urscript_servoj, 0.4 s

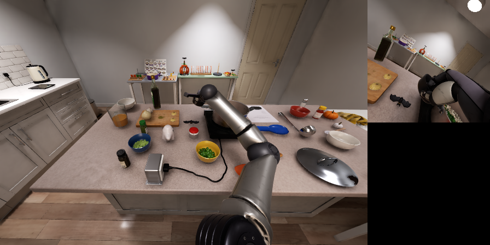R joints 121 96 85 89 -131 -68 59, 448 -614 1152, 43 -15 -89, 39 -86 33, 0, tips 14 36 103, 17 48 105, 3 42 105, -10 44 101. Torso joints 777. Base. Head -51 35. Camera 105 -72 1466, 51 -63 -58, -78 -63 0
servoj([2.1160, 1.6791, 1.4885, 1.5452, -2.2781, -1.1924, 1.0242])
rq_move(255)
set_thumb([0.014, 0.036, 0.103])
set_index([0.017, 0.048, 0.105])
set_middle([0.003, 0.042, 0.105])
set_ring([-0.010, 0.044, 0.101])
set_torso([0.777])
set_base([0.000, 0.000, 0.0000])
set_head([-0.8954, 0.6182])

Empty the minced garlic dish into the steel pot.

servoj([2.1692, 1.7011, 1.5288, 1.2062, -2.1987, -1.0591, 0.7837])
set_thumb([0.010, 0.070, 0.080])
set_index([0.016, 0.022, 0.090])
set_middle([0.005, 0.027, 0.095])
set_ring([-0.009, 0.042, 0.100])
set_base([0.000, 0.000, 0.0001])
